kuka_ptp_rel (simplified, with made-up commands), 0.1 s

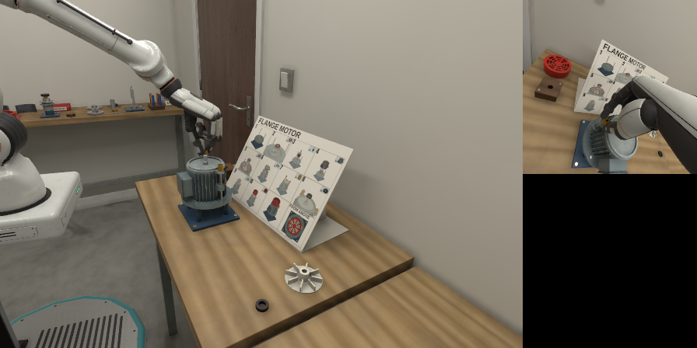R joints -1 -4 125 -20 26 13, 584 6 197, 2 0 -100, 99 -14 1, 0, tips 10 55 177, 34 76 178, 9 63 99, -14 58 89, -30 57 80. Torso joints 504. Base. Camera 459 -889 512, 30 86 -41, 95 -32 3

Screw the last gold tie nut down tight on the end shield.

SET_thumb({thumb_x 1.4, thumb_y 0.3, thumb_z -1.1})
SET_index({index_x -2.1, index_y 1.5, index_z -0.6})
